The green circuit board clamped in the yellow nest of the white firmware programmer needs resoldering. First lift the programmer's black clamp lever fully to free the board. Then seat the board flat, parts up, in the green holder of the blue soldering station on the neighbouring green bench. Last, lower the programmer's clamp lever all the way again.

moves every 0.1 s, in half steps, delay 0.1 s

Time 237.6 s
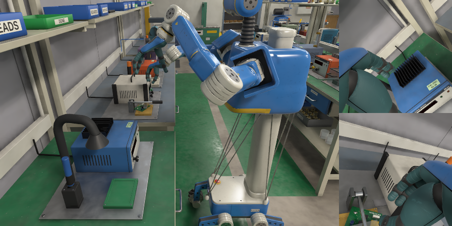C526 R469615592468594488435488575023t516529623i521565624m504568625e532582656 L480566482500600500600500498096t515512623i521394624m504394625e538560418

R518550502487538512500t499495501i500505501m500501500e483512482
R525548503487536512500e488514487
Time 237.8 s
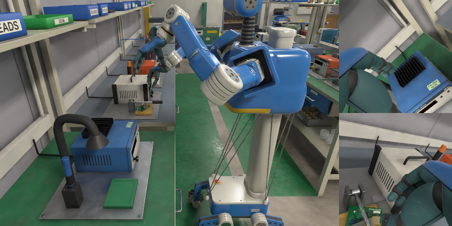C526 R470621592463592489445488583022t515529624i521565624m504567625e530583655 L480566482500600500600500498096t515512623i521394624m504394625e538560418

R529546502489536512500e483516480
R531546502489536512500e483518480
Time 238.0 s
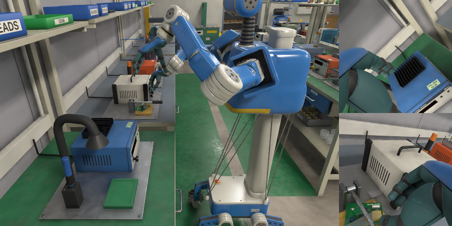C526 R473625592458590490457490589029t515525624i521569625m504569625e529584653 L480566482500600500600500498096t515512623i521394624m504394625e538560418

R530546500489536512500e481516478
R528542500487536512500e476496475
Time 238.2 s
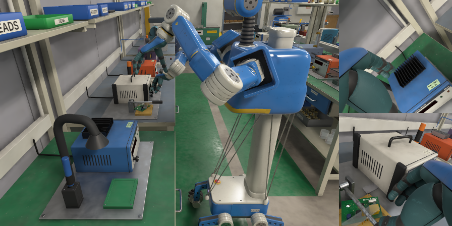C526 R475629593454589491465491593030t515525624i521569625m504569625e528585652 L480566482500600500600500498096t515512623i521394624m504394625e538560418

R526538498489536512500e468478470
R520534501491534509500e468474470
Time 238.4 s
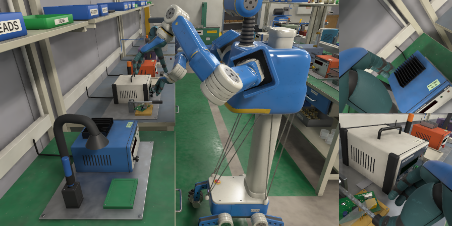C526 R478634593449586495480494598030t515524624i521569625m504569625e524584649 L480566482500600500600500498096t515512623i521394624m504394625e538560418

R516530500491530509500e472480472
R510524501491524507500e481490476
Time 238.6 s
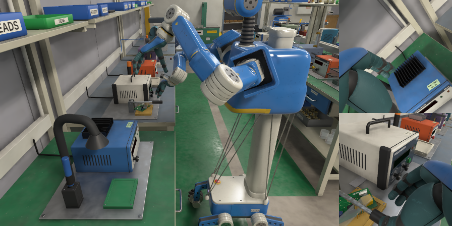C526 R479638593446584498491497600030t515524624i521569625m504569625e522582646 L480566482500600500600500498096t515512623i521394624m504394625e538560418

R506518499493518507500e485496482
R504514501497516505500e488500487
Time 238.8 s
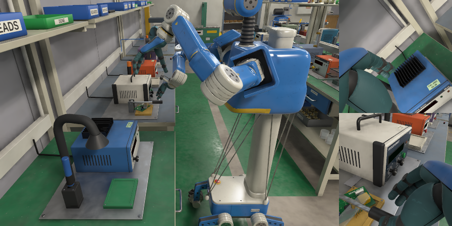C526 R479640593443582499497499600030t515524624i521569625m504569625e520582644 L480566482500600500600500498096t515512623i521394624m504394625e538560418

R502508502498510502500e493502491
Re498502498
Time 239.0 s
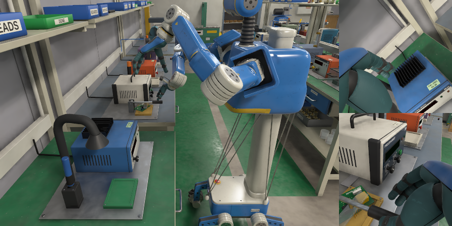C526 R479641593443582501502500600030t515524624i521569625m504569625e519582643 L480566482500600500600500498096t515512623i521394624m504394625e538560418

R502498500
hold
hold
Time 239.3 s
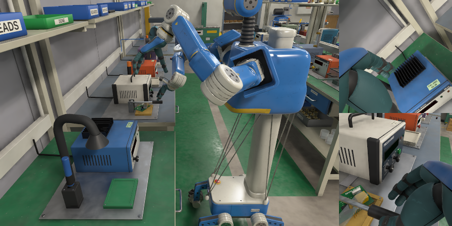C526 R479641593443582501502500600030t515524624i521569625m504569625e519582643 L480566482500600500600500498096t515512623i521394624m504394625e538560418

hold
hold
R504496499
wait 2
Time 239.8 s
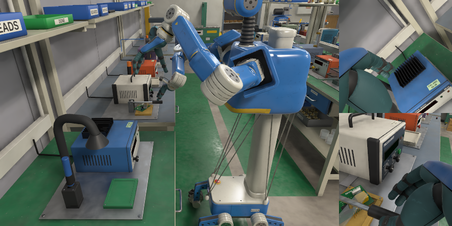C526 R480641593443582501502500600030t515524624i521569625m504569625e519582643 L480566482500600500600500498096t515512623i521394624m504394625e538560418

R502496502
hold
hold
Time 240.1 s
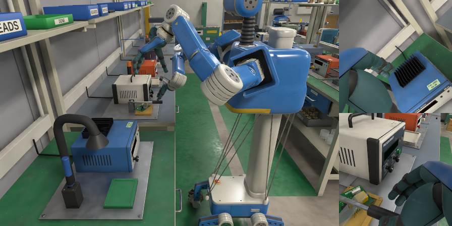C526 R480641593443582501502500600030t515524624i521569625m504569625e519582643 L480566482500600500600500498096t515512623i521394624m504394625e538560418

R496514501e493492493 Lt500489501i500511501m500512500
R492530501e488488486
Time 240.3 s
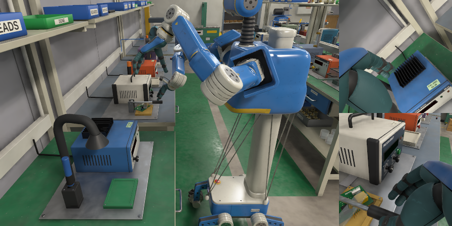C526 R479642593443582501502500600030t515524624i521569625m504569625e519581643 L480566482500600500600500498096t515509624i521398625m504397625e538560418

R486544500e483488480 Lt500487501i500513500m500512500
R486548500t500506500i500495500m500496500e483492476 Lt500488500i500511500m500512500
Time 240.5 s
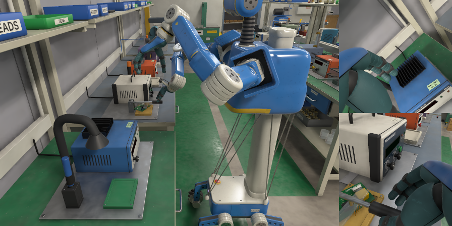C526 R478646593443582501502500600030t515524624i521569625m504569625e517580641 L480566482500600500600500498079t515501624i521407625m504406625e538560418

R488544500e482492474 Lt500488500i500512500m500512500
R490534501i500495500m500496500e485488480 Lt500488500i500512500m500512500
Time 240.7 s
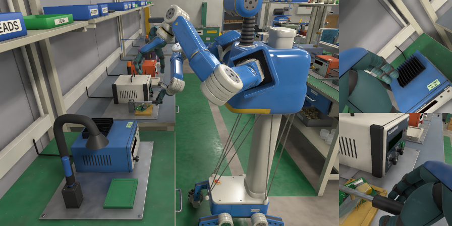C526 R476651592443582501502500600023t515528624i521566625m504566625e515579638 L480566482500600500600500498064t515493625i521414625m504414625e538560418

R494520503t500504500i500495500m500496500e490492485 Lt500489500i500512500m500512500
Rt500504500i500495500m500496500e497498496 Lt500490500i500511500m500512500
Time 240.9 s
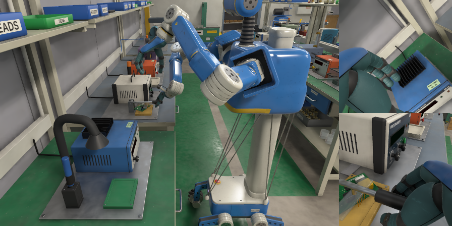C526 R476653592443582501502500600020t515530624i521564625m504565625e515579637 L480566482500600500600500498053t515488625i521420625m504419625e538560418

R502498502t500504500i500494500m500496500 Lt500491500i500505500m500505500
Rt500504500i500494500m500496500 Lt500498500i500504500m500504500
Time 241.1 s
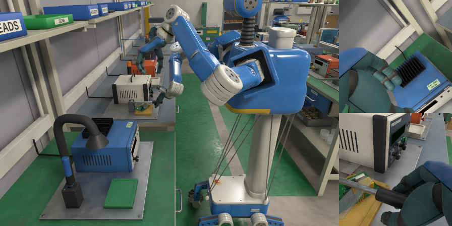C526 R475654593443582501502500600013t515533624i521560626m504561625e514579637 L480566482500600500600500498038t515480625i521428625m504427625e538560418

Rt500504500i500494500m500496500 Lt500497500
Rt500504500i500494500m500496500 Lt500495499i500505499m500503499
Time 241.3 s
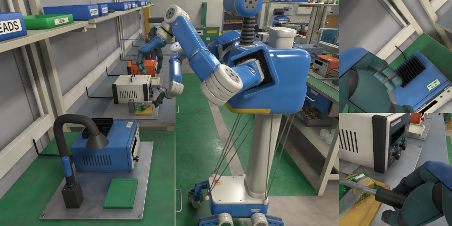C526 R476654593443582501502500600008t515535624i521557626m504559625e514579637 L480566482500600500600500498036t515479625i521429625m504428625e538560418

Rt500505500i500497500m500495500 Lt500498500i500501500m500501500
Rt500505500i500499499m500495500 Li500499500
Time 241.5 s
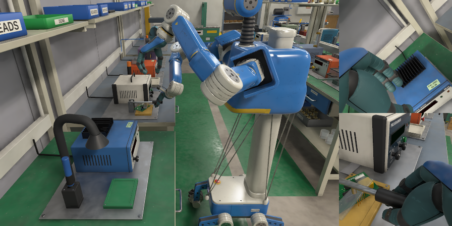C526 R476654593443582501502500600004t515538624i521556627m504556625e515579637 L480566482500600500600500498031t515476624i521431625m504429625e538560418

Rt500505500m500495500
Rt500501500i500496499m500501500
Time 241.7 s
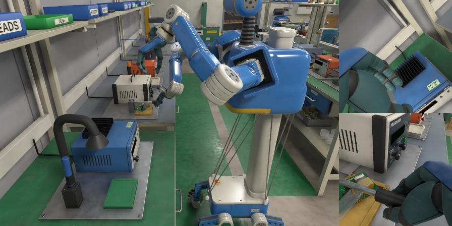C526 R476654593443582501502500600000t515540625i521556626m504553625e514579637 L480566482500600500600500498033t515477625i521430625m504429625e538560418

R502490500500502498500t501511495i499489496m500498498e498490498
R502482502t503522490i498481493m500495497e495476497 L503498504
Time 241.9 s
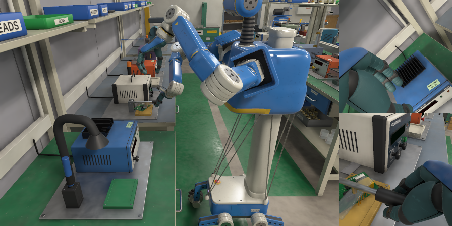C526 R476654593443582501502500600000t515541624i521555626m504553625e514578637 L480566482500600500600500498033t515477625i521429625m504429625e538560418

R502468500499500494500t504528485i498477489m500492495e493456493 L503506520
R502454500501500492500t505526487 L505516536498502502500
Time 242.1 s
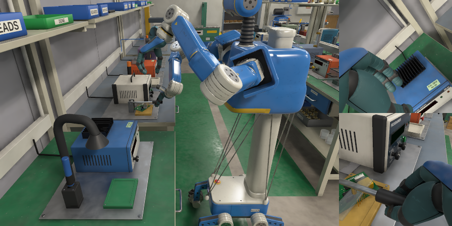C526 R475652593445583501503500600000t514544623i519554625m504550623e514575636 L479567483500600500600500498033t515477625i521429625m504429625e537560418

R502440500501500490500t505524488e497430496 L508524555498504502500e472494520
R496434501498500488500m501496498e502428498 L508530570498506502500e467492525
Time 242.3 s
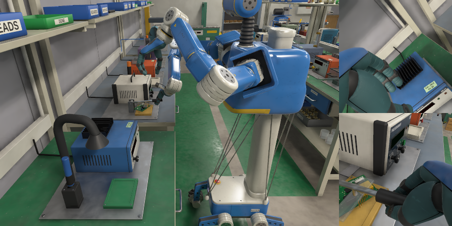C526 R475649593447585502503500600000t514544622i520553625m504550622e514573636 L479569486500600499600500497033t515477625i521429625m504429625e536561419

R490418501498498484500i499478490 L505538584496506503500e451500537
R484412502500498482500 L503546594497508505500
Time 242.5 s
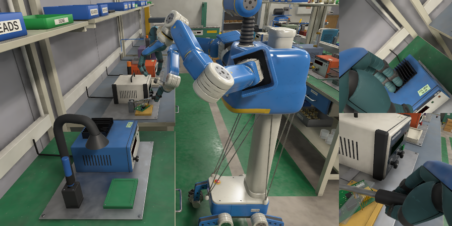C526 R474642593452588501503500600000t515544622i520554625m504549622e514563636 L479573496499600498600501495033t515477625i521429625m504429625e530560423

R472406502499498478500 L502550603497508505500
R464408501501500476500 L502552603497508505500
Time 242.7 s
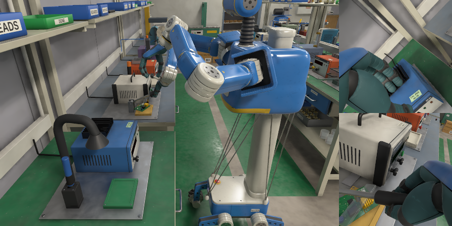C526 R472634593459591501502500600000t515545622i520554626m504549622e515557637 L479579505498600497600502492033t515477625i521429625m504429625e523562429

R454406502499500476500 L504552604497508505500
R448414501499498478500 L502552603497508505500
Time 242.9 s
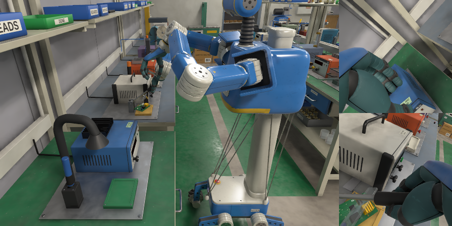C526 R469628593465594501503500600000t515545622i520554626m504549622e516555636 L479583513497600496599503490033t515477625i521429625m504429625e520563433

R444422502499498480500e495468476 L502552603497510505500
R443436500500498482500e491464465 L500552601497510505500
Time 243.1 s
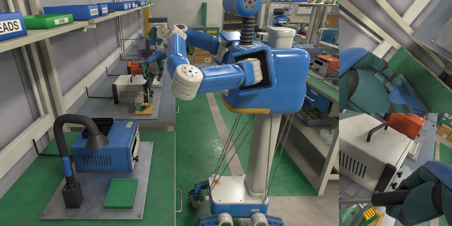C526 R462619593475597500503500600000t514546622i521552625m504550622e516550634 L478589526495600494599504486033t515477625i521429625m504429625e511566445

R443450500500500484500e489470461 L497554599497510505500
R447460497500498486500e484484460 L495556598497508505500
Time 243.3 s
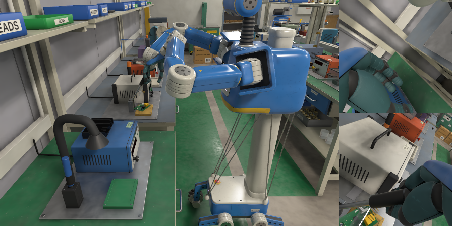C526 R457614594481598500503500600000t514546622i521552625m504550622e515546631 L478595536494600493598505483033t515477625i521429625m504429625e506569454

R453470498501498490500t504521490i498478489e483496466 L493556598497510505500
R459476497m500495498e486502474 L493556598497510505500
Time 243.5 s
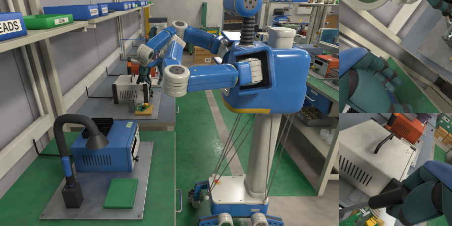C526 R454612594485599500502500600000t515546622i521553626m504550622e514546629 L478599543492599492598506481033t515477625i521429625m504429625e505570458

R467482498500500500500e489504479 L493556598497512506500
R475488497e492504483 L491556596497512506500
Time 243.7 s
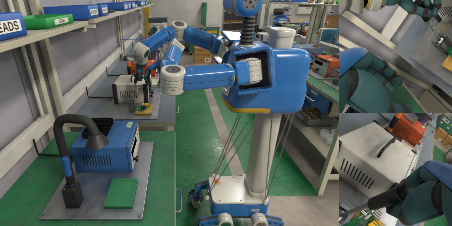C526 R451611594487599500502500600000t515547622i522552625m504550623e513545627 L477605553491599490597507477033t515477625i521429625m504429625e502572467

Rt504523488i497480490e494502489 L489558594497512506500
R479490495 L482562593495512505500
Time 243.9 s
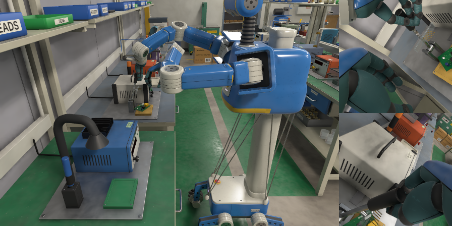C526 R451610594488599500503500600000t514547622i522552625m504550623e512546625 L476612566487599489596509472033t515477625i521429625m504429625e500575480

L480564592495514505500
L478564590495514507500
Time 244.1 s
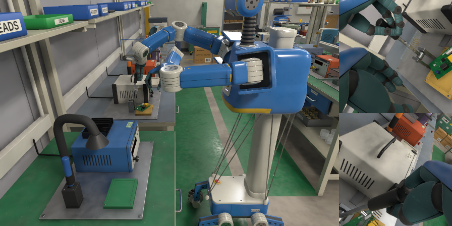C526 R451610594488599500503500600000t514547622i522552625m504550623e512546625 L474618575485598487594510468033t515477625i521429625m504429625e500577489

L476566588495516507500e511518581
L473566582495516507500
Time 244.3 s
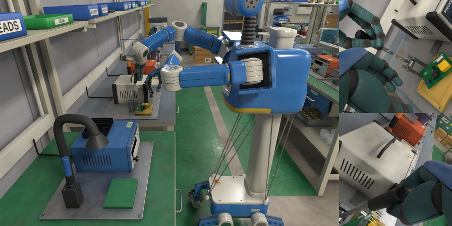C526 R451610594488599500503500600000t514547622i522552625m504550623e512546625 L472625584482597485592511463033t515477625i521429625m504429625e501580497

L472564575495516507500
L472562562495514507500
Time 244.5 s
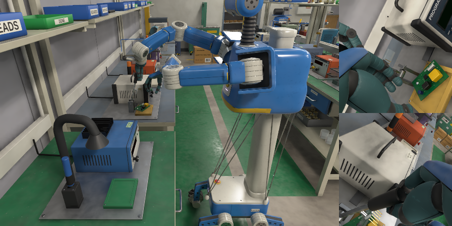C526 R451610594488599500503500600000t514547622i522552625m504550623e512546625 L470631593479596484590512458033t515477625i521429625m504429625e503581505

L470556548
L471550536500504502500
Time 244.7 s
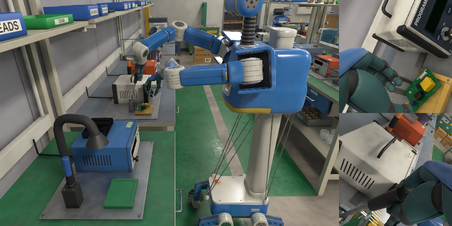C526 R451610594488599500503500600000t514547622i522552625m504550623e512546625 L468637598477596483588513454033t515477625i521429625m504429625e505584511

L473540524502502500500
L478530513
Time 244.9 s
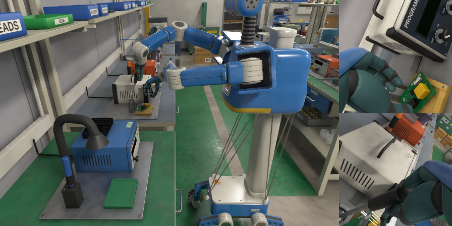C526 R451610594488599500503500600000t514547622i522552625m504550623e512546625 L465641601476596483588513454033t515477625i521429625m504429625e507586514

L484518504
L492508497
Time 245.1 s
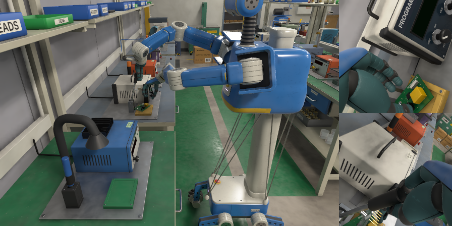C526 R450610594488599500503500600000t514547622i522552625m504550623e512546625 L464643602476596483588513454033t515477625i521429625m504429625e508587516

hold
hold
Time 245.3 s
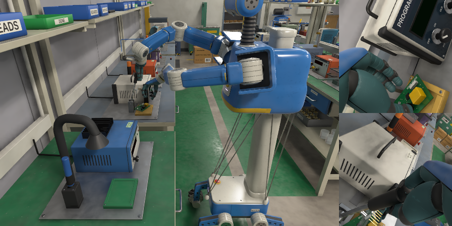C526 R451610594488599500503500600000t514547622i522552625m504550623e512546625 L464644602476596483588514454033t515477625i521429625m504429625e508587516

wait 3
L493500493
hold
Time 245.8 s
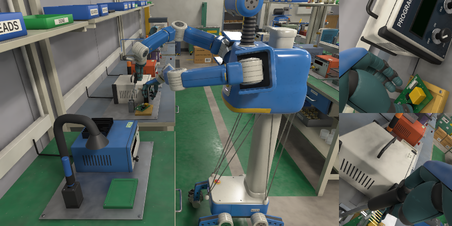C526 R451610594488599500503500600000t514547622i522552625m504550623e512546625 L464644602476596484588514454033t515477625i521429625m504429625e508588515

hold
hold
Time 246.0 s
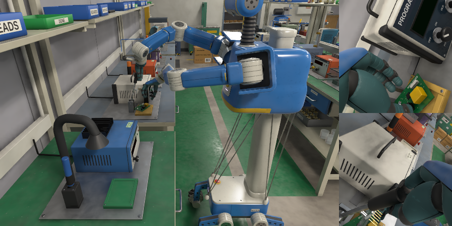C526 R451610594488599500503500600000t514547622i522552626m504550623e512546625 L463644602476596484588514454033t515477625i521429625m504429625e508588515

R487498496t505521489 L492512497e503496506
R493500495t503510495i499490495m500502500 L488524500e504492516
R499500496t502490501i500509500m500509501 L482534502e508496517
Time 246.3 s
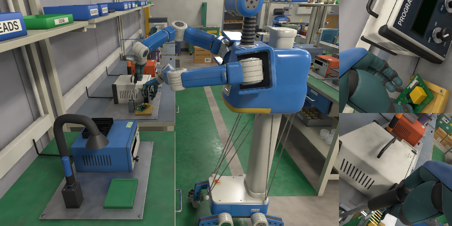C526 R451611594487599500503500600000t514547622i522552625m504550623e512546626 L463645602476596484588514454033t515477625i521429625m504429625e508587516

R505500495t501479502i500517500m499520502 L482540504502502500500e509508523
R510500497t500477503i500517500m500517502 L484538502
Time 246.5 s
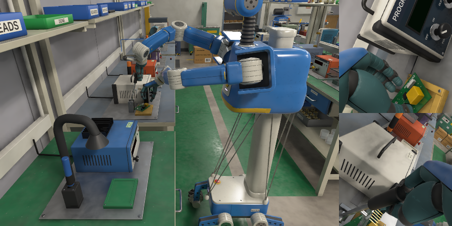C526 R451611594487599500502500600000t515546622i522554625m504553623e512546626 L461648602477596484588513454033t515477625i521429625m504429625e508587517

R514504498t500484502i499514500 L490532501t500498500
Ri499505500 L496524499t500494499i500503500m500502500
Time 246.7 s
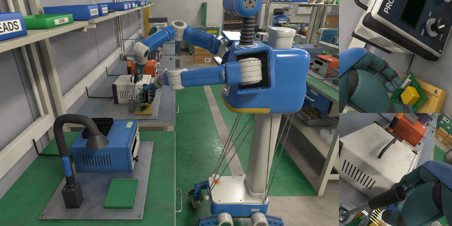C526 R451611593486599500502500600026t515527624i522568625m503568625e513545627 L459653603477596484587513453033t515477625i521429625m504429625e510589519

R510500499t500498500i500501500 L497516496t500499500i501500500m500501500
R506498497 Li500501500m500501500
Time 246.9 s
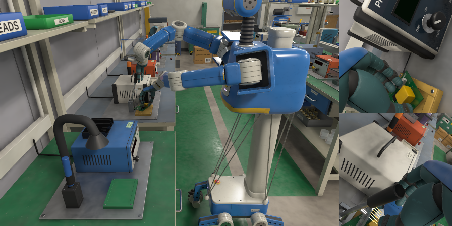C526 R452611594486599500502500600032t515524625i521572625m504570625e513545627 L458656603477596484587514453029t515474624i521430625m504430625e510590519

Ri500499500 L500500498
Lt500501500
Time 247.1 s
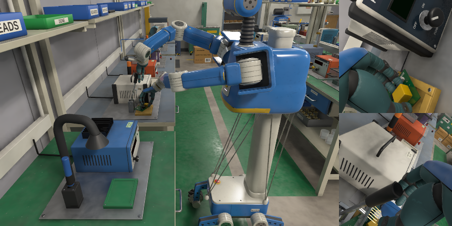C526 R452611593486599500502500600032t515524624i521571625m504570625e513545627 L458657603477596484587514453030t515475624i522430625m504430625e510591519

Lt500495500i500505500m500505500
hold
